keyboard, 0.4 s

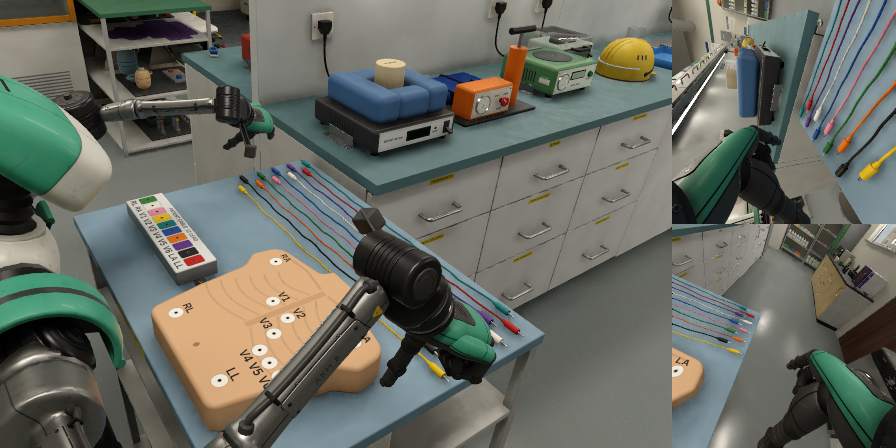R 140 494 465, -11 99 9, 94 7 34, 72, tips 15 -12 123, 15 106 124, 6 44 74, -10 40 66, -21 39 60. L -185 564 1256, -38 73 57, -82 1 -57, 72, tips 15 12 123, 15 -106 124, 6 -44 74, -10 -40 66, -21 -39 59. Base. Camera 1523, 3 53 84, 100 -5 0

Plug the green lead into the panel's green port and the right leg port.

R> d25 f75 w35 k3 q1 j3 x1 L> x1
